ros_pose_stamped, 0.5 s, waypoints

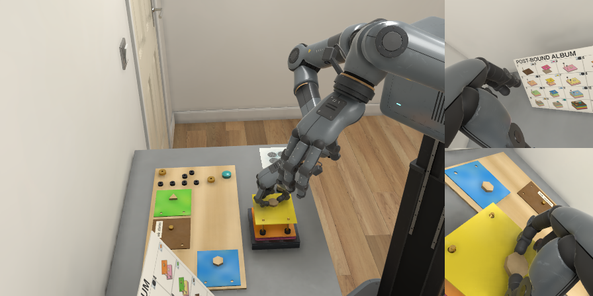R 386 -257 943, -1 1 -100, 90 -45 -1, 14, tips 17 23 109, 25 63 110, 6 45 64, -14 43 56. L 604 59 1367, 0 0 -100, -100 0 0, 96, tips 17 13 122, 29 -106 123, 6 -107 125, -18 -107 121. Base. Camera 1103 477 1858, -49 -66 -58, -79 61 -3
right_pose: {position: {x: 0.3857, y: -0.2567, z: 0.9426}, orientation: {x: -0.850, y: -0.527, z: -0.001, w: 0.008}}
right_gripper: {position: 0.0142}
right_thumb: {thumb_x: 0.0172, thumb_y: 0.0234, thumb_z: 0.1089}
right_index: {index_x: 0.0254, index_y: 0.0634, index_z: 0.1097}
right_middle: {middle_x: 0.0056, middle_y: 0.0448, middle_z: 0.0639}
right_ring: {ring_x: -0.0136, ring_y: 0.0431, ring_z: 0.0562}
left_pose: {position: {x: 0.6037, y: 0.0595, z: 1.3670}, orientation: {x: 0.707, y: -0.707, z: 0.000, w: 0.000}}
left_gripper: {position: 0.0960}
left_thumb: {thumb_x: 0.0169, thumb_y: 0.0126, thumb_z: 0.1220}
left_index: {index_x: 0.0291, index_y: -0.1060, index_z: 0.1235}
left_middle: {middle_x: 0.0056, middle_y: -0.1069, middle_z: 0.1246}
left_ring: {ring_x: -0.0180, ring_y: -0.1070, ring_z: 0.1210}
base: {forward: 0.0000, left: 0.0000, turn_left: 0.000}

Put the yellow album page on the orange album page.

right_pose: {position: {x: 0.3856, y: -0.2563, z: 0.9383}, orientation: {x: -0.848, y: -0.530, z: -0.002, w: 0.007}}
right_gripper: {position: 0.0000}
right_thumb: {thumb_x: 0.0178, thumb_y: 0.0265, thumb_z: 0.1069}
right_index: {index_x: 0.0244, index_y: 0.0534, index_z: 0.1051}
right_middle: {middle_x: 0.0056, middle_y: 0.0443, middle_z: 0.0645}
right_ring: {ring_x: -0.0134, ring_y: 0.0422, ring_z: 0.0562}
left_pose: {position: {x: 0.6036, y: 0.0595, z: 1.3670}, orientation: {x: 0.707, y: -0.707, z: 0.000, w: 0.000}}
base: {forward: 0.0000, left: 0.0000, turn_left: -0.001}
